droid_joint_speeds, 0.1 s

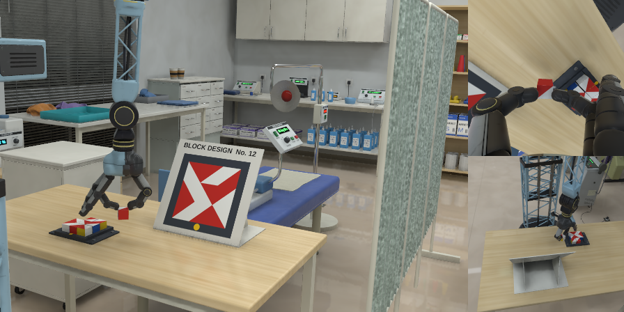R joints 16 66 3 116 -132 2 -1, 547 -108 91, -1 2 -100, -47 88 2, 22, tips 0 -25 158, 30 110 169, 0 20 160, -30 106 171. Torso joints 769. Camera -816 -766 559, 95 23 -20, 24 -97 3

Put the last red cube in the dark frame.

[-0.71, 0.01, -0.22, -0.10, -0.21, -0.17, -0.41, 0.95, 0.000, 0.000, 0.000, 0.000, 0.000, 0.000, 0.000, 0.000, 0.000, 0.000, 0.000, 0.000, 0.000]
